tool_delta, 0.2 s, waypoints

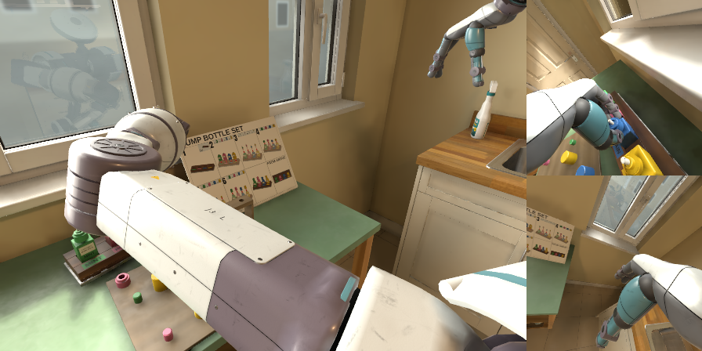R 500 136 815, 0 100 0, -24 0 97, 119, tips 21 -14 152, 30 130 154, 6 130 155. L -385 480 745, -8 100 -2, 79 8 61, 24, tips 22 -32 153, 34 -76 155, 9 -77 154. Base. Camera 1455, -1 46 89, 100 2 0

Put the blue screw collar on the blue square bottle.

R501499499500500500500 L501499502499504551485t501475493i498513496m499511496 B500500500
